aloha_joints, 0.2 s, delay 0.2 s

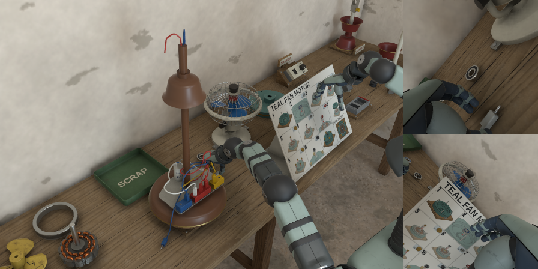R joints 170 19 31 76 59 -49 -41, 500 -242 313, 0 0 -100, 100 0 0, 81, tips 13 -10 103, 18 89 104, 3 90 105, -11 90 102. L joints 121 -11 21 50 29 -31 0, 703 63 30, 1 -5 -100, -99 -13 0, 33, tips 13 -16 105, 20 -62 105, 6 -62 105, -8 -34 55. Torso joints 475. Camera -159 769 1060, 63 -47 -61, -60 -80 0
[2.118, -0.187, 0.367, 0.868, 0.502, -0.537, 0.008, 0.42, 0.013, -0.016, 0.105, 0.020, -0.062, 0.105, 0.006, -0.062, 0.105, -0.008, -0.034, 0.055, 2.970, 0.326, 0.542, 1.321, 1.033, -0.854, -0.716, 1.00, 0.013, -0.010, 0.103, 0.018, 0.089, 0.104, 0.003, 0.090, 0.105, -0.011, 0.090, 0.102, 0.475]

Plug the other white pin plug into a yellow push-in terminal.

[2.111, -0.199, 0.365, 0.863, 0.528, -0.534, 0.033, 0.36, 0.013, -0.020, 0.105, 0.020, -0.060, 0.105, 0.006, -0.059, 0.105, -0.008, -0.034, 0.055, 2.970, 0.326, 0.542, 1.321, 1.032, -0.853, -0.716, 1.00, 0.013, -0.010, 0.103, 0.018, 0.089, 0.104, 0.003, 0.090, 0.105, -0.011, 0.090, 0.102, 0.475]
